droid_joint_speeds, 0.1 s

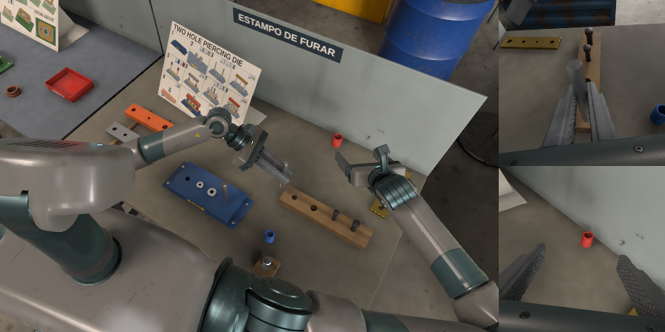R joints 32 68 -44 121 -136 40 31, 646 -330 209, 75 35 -57, 42 -91 0, 100. L joints 43 16 -54 100 -106 64 -34, 543 -150 154, -4 -81 -59, -100 5 0, 15. Torso joints 850. Base. Camera -22 -252 1051, 52 20 -83, 34 -94 -1

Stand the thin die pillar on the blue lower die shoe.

[0.00, 0.00, 0.00, -0.01, 0.01, -0.02, -0.01, 0.22, -0.21, 0.53, 0.21, 0.64, -0.22, -0.02, 0.58, 1.00, 0.000, 0.000, 0.000, 0.00]
